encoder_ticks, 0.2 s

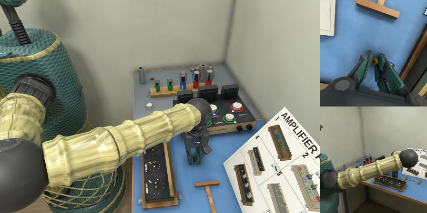R joints 135 60 36 110 -74 -71 -51, 673 -408 20, 0 0 -100, -100 3 0, 18. Torso joints 512. Base. Camera 526 -875 685, 5 76 -64, 99 -11 -5
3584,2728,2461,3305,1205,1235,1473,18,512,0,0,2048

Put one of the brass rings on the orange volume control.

3608,2732,2462,3305,1218,1214,1455,0,512,0,0,2048
